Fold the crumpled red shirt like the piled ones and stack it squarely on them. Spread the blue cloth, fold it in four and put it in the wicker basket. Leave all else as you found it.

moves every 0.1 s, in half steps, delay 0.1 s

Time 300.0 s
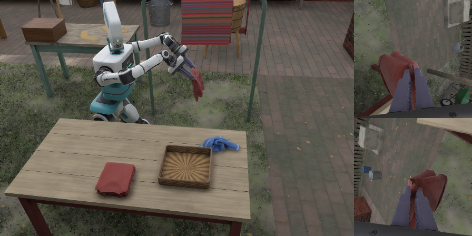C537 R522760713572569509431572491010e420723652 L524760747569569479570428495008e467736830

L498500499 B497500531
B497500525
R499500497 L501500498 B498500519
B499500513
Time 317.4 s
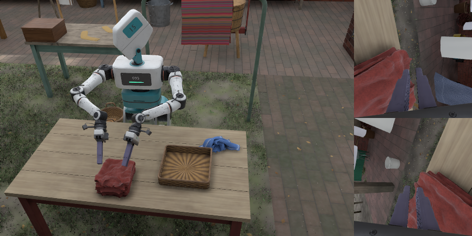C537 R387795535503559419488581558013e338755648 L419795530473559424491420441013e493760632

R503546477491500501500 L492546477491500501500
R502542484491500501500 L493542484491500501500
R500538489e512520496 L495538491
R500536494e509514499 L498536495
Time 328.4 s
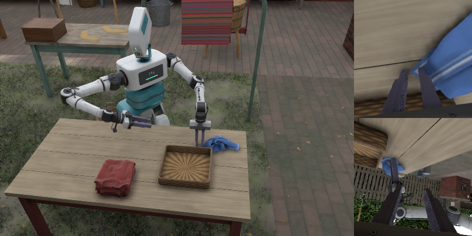C537 R449790619589541522476500597045e325748639 L526831608496595471599500486022e526768703

L506508500
L506508500500500500495
L506508500
L506508500501500503494
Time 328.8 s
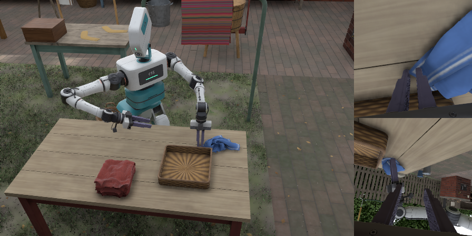C537 R449789619589541522476500597045e325748639 L527831608496595470599499485012e526768703

L506508500501500503494
L504508501502500501495
L508508501
L511508500
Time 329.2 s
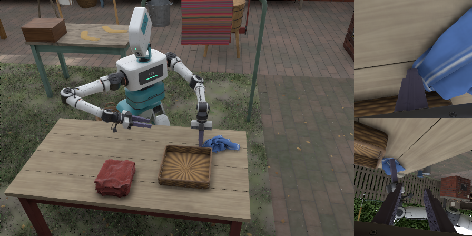C537 R449789619589541522476500597045e325748639 L528831608496596471599500485000e525768703

hold
hold
hold
L507504499500500500510
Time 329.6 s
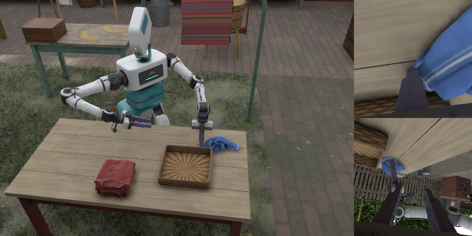C537 R449789619589541522476500597045e325748639 L529831608495596471599500485000e525767702

L508500497503500499522
L509498495
L509498495503500499526
L513500494
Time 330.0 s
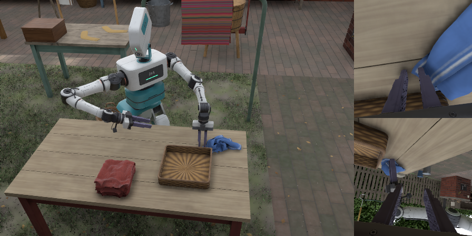C537 R449790619589541522476500597045e325748639 L531831607496596473599500485033e522766700

L513500494500500500512
L513500494502500501500
L511500494503500499510
L509500493
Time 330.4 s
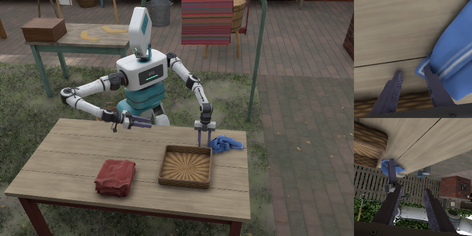C537 R449790619589541522476500597045e325748639 L533831606496596474599500485055e517763696

L509500495
L505500498
L502500501
hold
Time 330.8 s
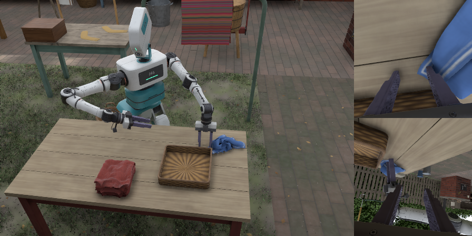C537 R449790619589541522476500597045e325748639 L534831605496596474599500485055e514761694

L502502501502500501500
hold
L498500499
Le506502502
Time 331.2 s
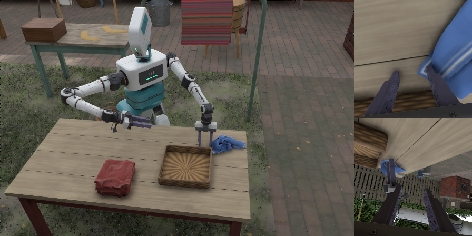C537 R449790619589541522476500597045e325748639 L534831606496597475599500485055e510760693

hold
hold
hold
L500490500498500499500
L501480503496500500500
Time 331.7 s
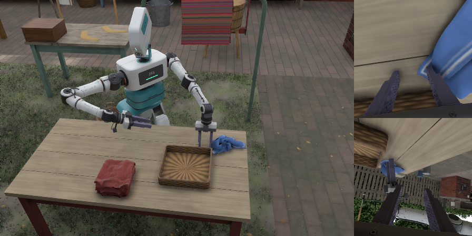C537 R449790619589541522476500597045e325748639 L534830605496596474599500485055e514761694

L503474508496500500500
L501472507495500502497
L503474503493500501500
L510476502490500503495
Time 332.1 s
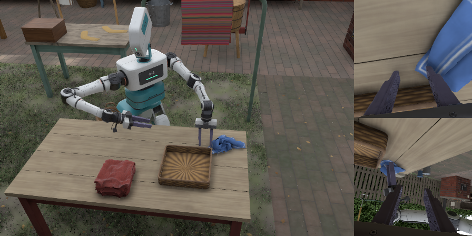C537 R449790619589541522476500597045e325748639 L535824607496595470599500485055e524763701

L528478500490500503500
L541480499488500502500
L539486499488500502497
L535494499490500503500
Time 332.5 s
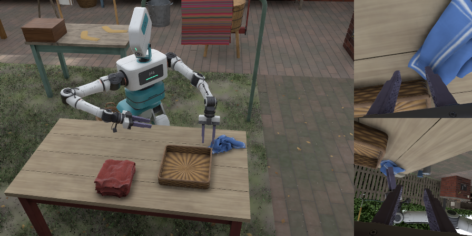C537 R449790619589541522476500597045e325748639 L542820607494592462599500485047e529763705

L522506498
L512516496498500499500
L504526495
L503532497
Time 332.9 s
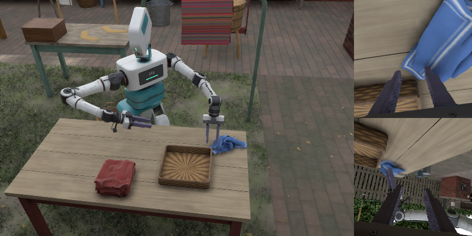C537 R449790619589541522476500597045e325748639 L546823606494591460599500485047e529765705

L503534497
L501530496
L499518497
hold
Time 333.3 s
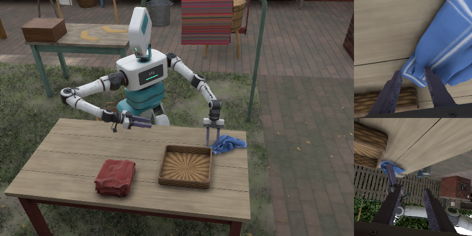C537 R449790619589541522476500597045e325748639 L546829605494591460599500485047e527767704

hold
L500502500500500500492
hold
hold
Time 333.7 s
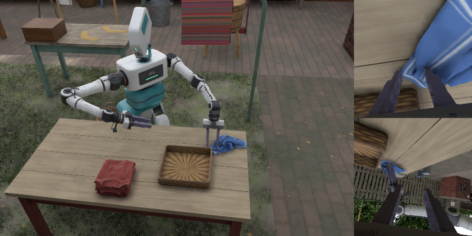C537 R449790619589541522476500597045e325748639 L546829605494591460599500485039e527767704

hold
L500500500500500500491
L503500499
L506500500500500500491
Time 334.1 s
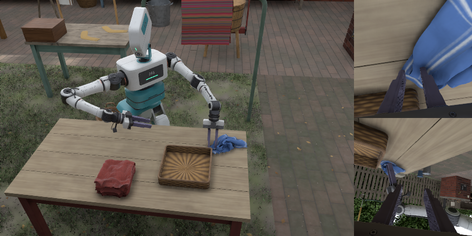C537 R449790619589541522476500597045e325748639 L546829605494591460599500485022e527767704

L505498498
L507500499500500500490
L505500498
L504500500500500500494
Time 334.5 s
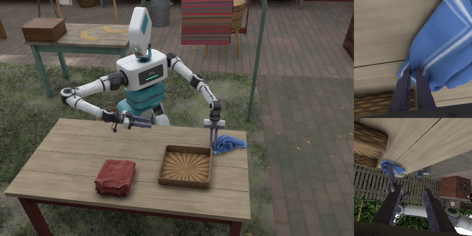C537 R449790619589541522476500597045e325748639 L548829605494591460599500485003e526766703

L504500500500500500494
L507500499
L507500499
L504500500
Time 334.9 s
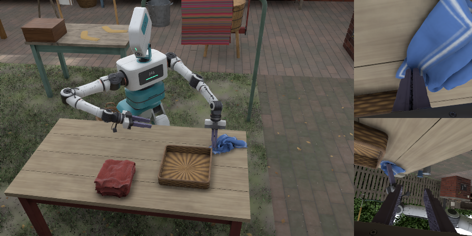C537 R449790619589541522476500597045e325748639 L549829605494591460599500485002e525765702

L503500499
hold
hold
hold
L499494502
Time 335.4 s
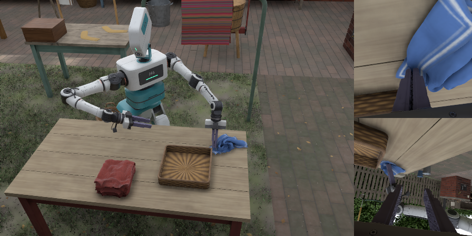C537 R449790619589541522476500597045e325748639 L549829605494591460599500485002e524764701

L499488502
L497482503497500501500
L492476503
L493474508e527496524
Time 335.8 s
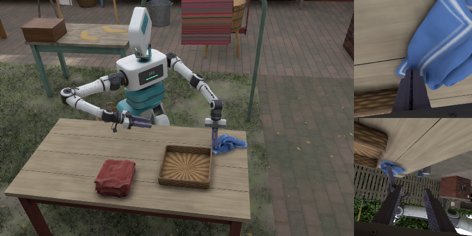C537 R449790619589541522476500597045e325748639 L548826605494591459599500485002e528765704

L489468506497500501500e527494524
R500500500 L489462506496500500500e527494524
L486458507
L484458509497500501500
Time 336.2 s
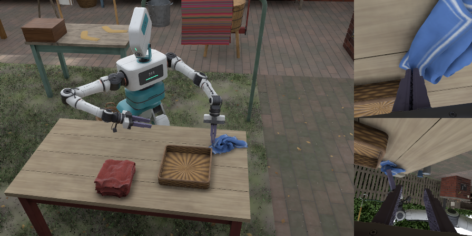C537 R449790619589541522476500597045e325749639 L546818607494590457599499485002e534763709

L482452508495500502500
L482448508495500502500
L481444510496500500500
L477440508493500501500
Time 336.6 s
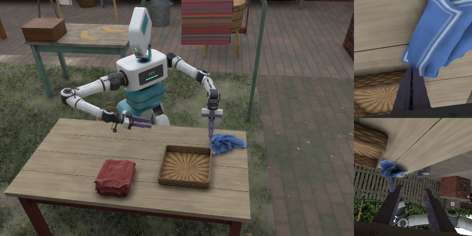C537 R449790619589541522476500597045e325749639 L542806609494588453599499486002e538761714

L475440509490498503500
L475438509488496502500
L474434511488496502500
L470432510487496501500e519482527
